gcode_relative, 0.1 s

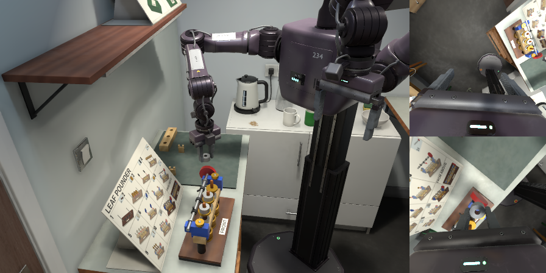R 430 -199 227, -1 0 -100, -99 12 1, 35. L 431 299 575, 0 0 -100, 0 -100 0, 110. Base. Camera 1044 599 930, -52 -68 -52, -78 63 -4

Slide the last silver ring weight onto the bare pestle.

T1 G91 G1 X9.3 Y18.0 Z5.1 A0.0 B0.0 C0.0 S29.6
